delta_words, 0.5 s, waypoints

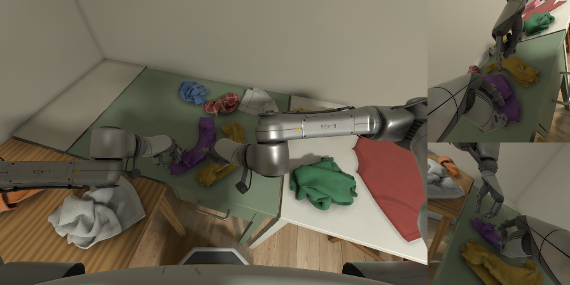R 11 541 310, -16 98 14, -72 -21 66, 0, tips 27 86 102, 31 119 131, 5 43 70, -11 41 64. L -150 560 329, 4 100 4, -77 6 -64, 16, tips 16 -34 134, 25 -67 135, 7 -66 135, -11 -67 132. Base. Head 0 53. Camera 1389, 0 80 59, 100 0 0

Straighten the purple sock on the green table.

R right 0t500500501i500500500m500500499r500500500 L right 3 down 31 away 4 tipnear 2 tipleft 3 open 1t500500500i500500500 B500500500 E500500
